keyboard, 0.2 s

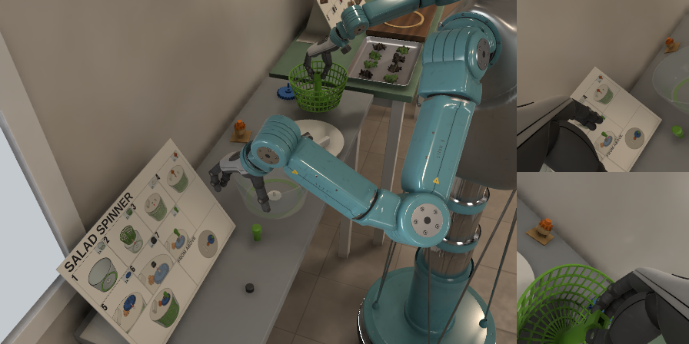R 142 870 1444, 0 100 1, -92 0 40, 15, tips 15 31 124, 24 61 126, 6 62 125. L -75 719 742, 0 100 0, 79 0 -62, 96, tips 15 12 123, 21 -106 124, 4 -106 125. Base. Camera 1006, -4 66 75, 100 6 0

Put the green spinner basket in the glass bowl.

R> a3 r24 s32 e6 x15
